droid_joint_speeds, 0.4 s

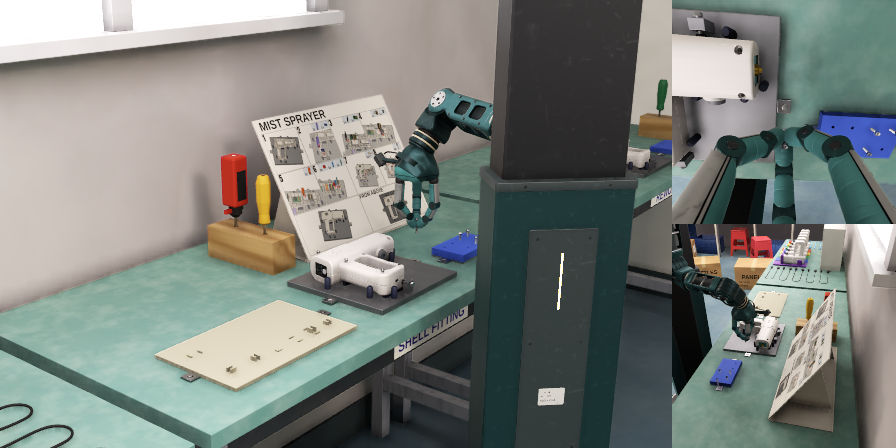R joints -25 -12 104 39 -88 96, 263 161 97, 0 -2 -100, 33 -94 1, 0, tips 0 -7 152, 7 4 152, -7 4 152. Torso joints 820. Base. Camera -1553 505 674, 95 -9 -30, -10 -100 0

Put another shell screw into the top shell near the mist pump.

[-1.01, 0.27, -0.15, -0.23, 0.53, 0.90, 1.00, 0.000, 0.000, 0.000, 0.000, 0.000, 0.000, 0.000, 0.000, 0.000, 0.000, 0.000, 0.000, 0.000]
